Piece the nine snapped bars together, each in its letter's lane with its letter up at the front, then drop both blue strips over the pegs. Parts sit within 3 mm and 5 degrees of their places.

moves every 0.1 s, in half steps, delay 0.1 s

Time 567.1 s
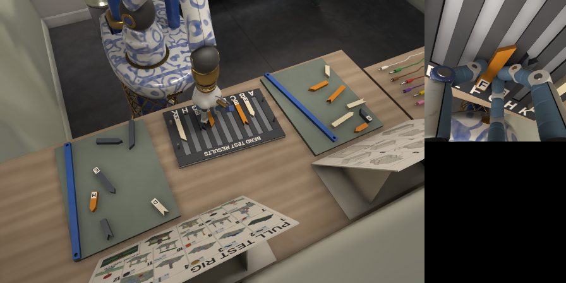C560 R496682379505600501406505466012t500480646i506509642m493509642e471555422

Rt500498500i502501500
Rt500494500i509503502m491503502
Rt500494501i512503504m489503504
Rt500496501i512503504m488503504
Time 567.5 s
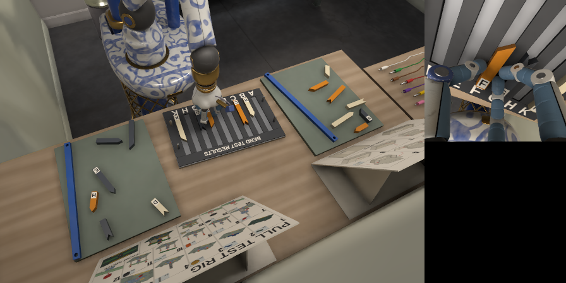C560 R496682379504600501406505466018t500477646i509510642m491510642e472555422

R500498500i509502503m492502503
R500486500m494501502
R500474500i505501501m495501501
R498460498i502500501m498501501
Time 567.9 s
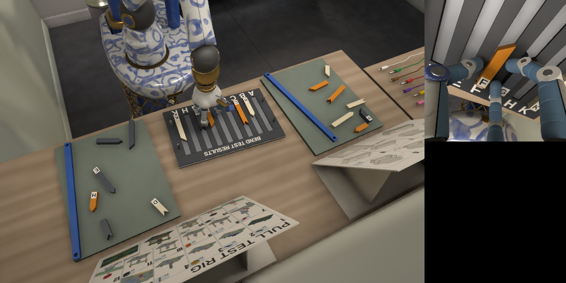C560 R496681379504600501406505465035t500473647i521513646m479513646e471555422

R493452493i501500500
R480458482
R465470468502504502500
R447484450502506502500
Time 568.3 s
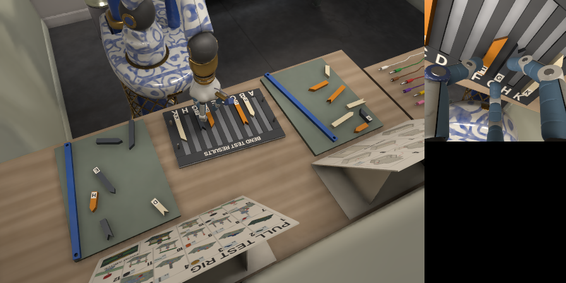C560 R494672377505600501406505466038t500473647i523513647m477514647e464551426

R429494435500506500500
R418500427498506500500
R412500422498508502500
R412500420500508502500
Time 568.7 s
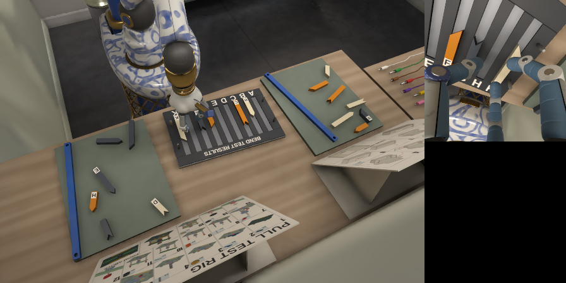C560 R479670363505600502405505470037t500473647i523513646m477514647e462552420

R412500420498508502500
R410500421498508502500
R410500421498508500500
R412502420498508500500
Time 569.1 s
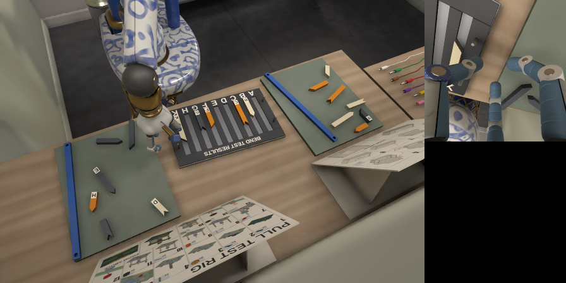C560 R460670346504600502403504476037t500473647i523513646m477514647e462556407

R412502420498508502500
R410500421498508502500
R412500422498508500500
R412502422498506500500
